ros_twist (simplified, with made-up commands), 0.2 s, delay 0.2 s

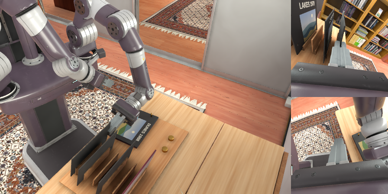R 303 123 164, -2 71 -71, 100 2 0, 0. L 436 2 93, 16 -98 -11, -94 -19 28, 2. Base. Camera 922 -336 741, -52 56 -65, 73 69 1

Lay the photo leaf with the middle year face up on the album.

right_twist: {linear: {x: 0.000, y: 0.000, z: 0.000}, angular: {x: 0.00, y: 0.00, z: 0.00}}
right_gripper: {position: 0.000}
left_twist: {linear: {x: -0.034, y: 0.207, z: 0.031}, angular: {x: 0.00, y: 0.00, z: 0.00}}
left_gripper: {position: 0.000}
cmd_vel: {linear: {x: 0.000, y: 0.000}, angular: {z: 0.00}}
